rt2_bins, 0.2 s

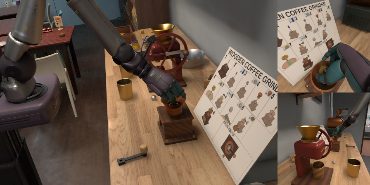R 582 -68 1080, 53 25 -81, 43 -90 0, 28, tips 15 15 125, 15 73 125, 6 43 74, -10 40 66, -21 39 59. Base. Camera 388 -913 1555, 6 88 -47, 98 -13 -12

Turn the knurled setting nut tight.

0 121 147 128 128 128 128 207 129 129 128 128 128 128 128 128 128 128 128 128 128 128 128 128 128 128
